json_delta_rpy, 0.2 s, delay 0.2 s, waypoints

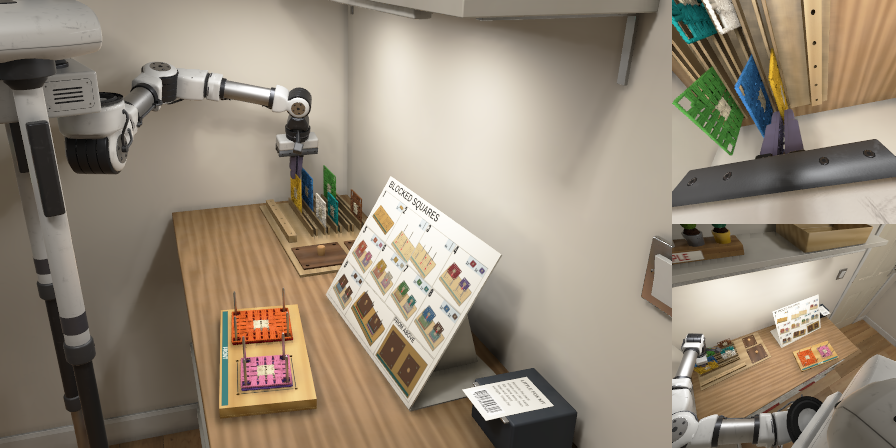R 808 178 125, 6 25 -97, -97 25 0, 4. Base. Camera -34 -1385 702, 49 78 -38, 85 -53 0

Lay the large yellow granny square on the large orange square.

{"arm": {"position": {"x": -0.4, "y": -1.4, "z": 26.9}, "grip": 0.00}, "base": {"forward": -0.6, "left": -0.1, "turn_left": 0.0}}
